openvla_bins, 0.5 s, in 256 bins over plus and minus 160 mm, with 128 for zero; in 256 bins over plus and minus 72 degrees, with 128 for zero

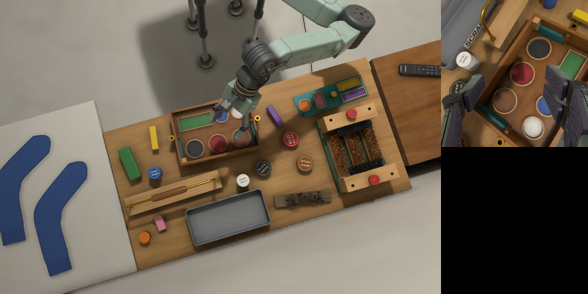R 21 -64 970, -29 58 76, -72 -65 22, 76. Base. Camera 1923, 0 -11 -99

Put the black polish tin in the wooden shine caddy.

207 194 129 123 106 159 161 128 128 128
